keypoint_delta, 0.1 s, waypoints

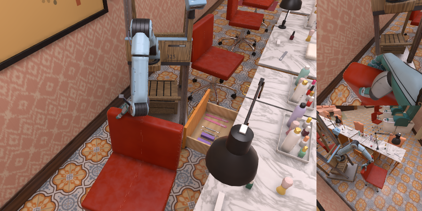R -230 928 911, -68 73 5, 20 12 97, 59, tips 16 12 125, 21 86 125, 3 86 125, -13 84 121, -27 90 109. Camera 1201, -1 69 72, 100 1 0

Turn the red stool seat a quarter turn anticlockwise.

R450500507516501479484499453t504548484i500473496m501484497r501494500l500499501
